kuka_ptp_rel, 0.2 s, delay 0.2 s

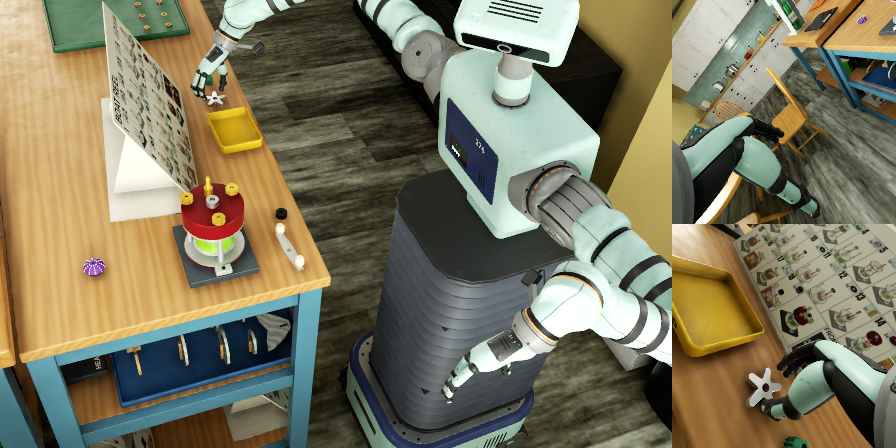R joints 45 101 -72 74 165 -41 -55, 446 -603 30, 0 0 -100, 95 31 0, 42, tips 13 12 105, 20 66 105, 5 66 106. L joints -26 83 64 123 120 -99 53, 356 447 249, 0 0 -100, -100 0 0, 81, tips 13 10 103, 18 -89 104, 3 -90 105. Torso joints 217. Base. Camera 841 876 1188, -32 -61 -73, -92 39 8

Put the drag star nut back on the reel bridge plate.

R: PTP_REL {A1 -1.40, A2 -0.18, A3 1.63, A4 -0.14, A5 -0.28, A6 -0.08, A7 0.06}
R: GRIP(31.9)
L: PTP_REL {A1 -0.03, A2 0.15, A3 0.48, A4 -0.08, A5 0.38, A6 -0.31, A7 0.19}
SET_torso({t1 -1.8})
